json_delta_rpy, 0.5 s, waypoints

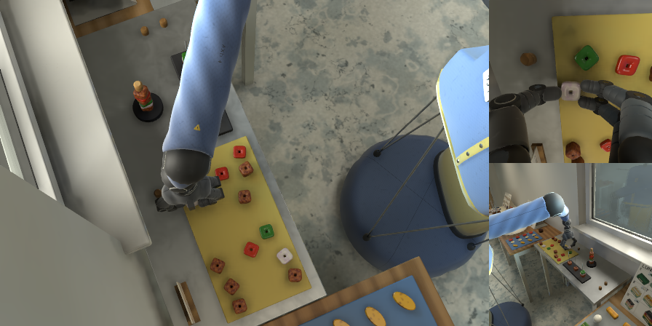R 802 24 27, 0 0 -100, -99 -15 0, 28, tips 0 -26 158, 15 25 160, -15 24 160. Base. Camera 717 325 1342, -4 -28 -96, -99 15 0

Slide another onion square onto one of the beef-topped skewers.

{"arm": {"position": {"x": -20.3, "y": -98.7, "z": 110.3}, "rotation": {"roll": -0.1, "pitch": 0.1, "yaw": 1.5}, "grip": 0.08, "thumb": {"thumb_x": 0.0, "thumb_y": 1.3, "thumb_z": -0.7}, "index": {"index_x": 0.0, "index_y": -2.9, "index_z": -1.0}, "middle": {"middle_x": 0.0, "middle_y": -2.7, "middle_z": -1.1}}, "base": {"forward": -0.2, "left": 0.0, "turn_left": 0.0}}
